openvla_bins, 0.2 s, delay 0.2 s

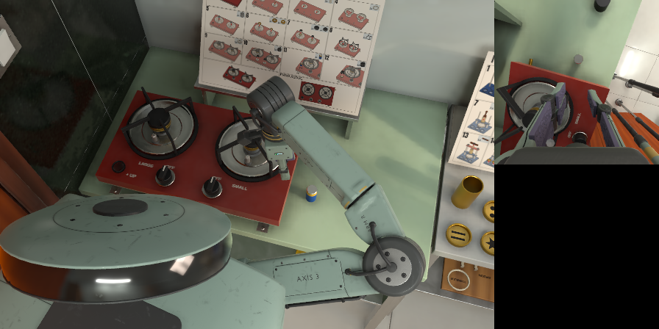R 85 0 1139, 17 49 86, -1 87 -49, 38. Base. Camera 1918, -5 -49 -87

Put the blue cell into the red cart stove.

147 141 147 130 133 143 81 128 128 128
